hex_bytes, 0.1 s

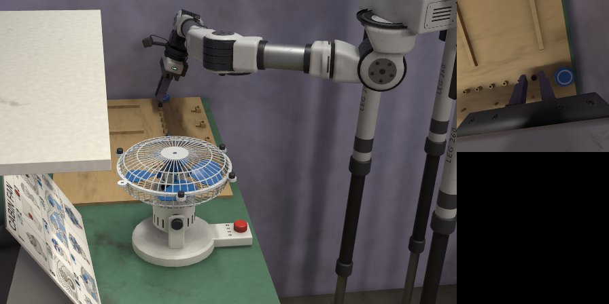R -162 870 2007, -33 94 -6, -16 1 99, 24. Base. Camera 930, 2 46 89, 100 -4 0

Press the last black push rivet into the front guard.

7EA8008417F97FE7EEC93800800800
